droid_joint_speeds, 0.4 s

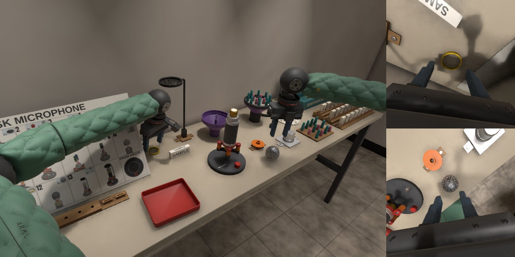R joints 100 58 -90 117 -82 95 -106, 676 -276 125, 0 0 -100, -25 -97 0, 38. L joints 94 39 -94 97 81 -89 -86, 852 177 38, 17 12 -98, -58 81 0, 68. Torso joints 462. Camera 104 273 587, 80 -28 -54, -31 -95 4

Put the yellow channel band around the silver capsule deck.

[-0.01, 0.00, -0.01, 0.00, -0.01, -0.01, 0.00, 0.65, -0.08, 0.00, -0.01, 0.00, -0.07, 0.05, 0.01, 0.38, 0.009]
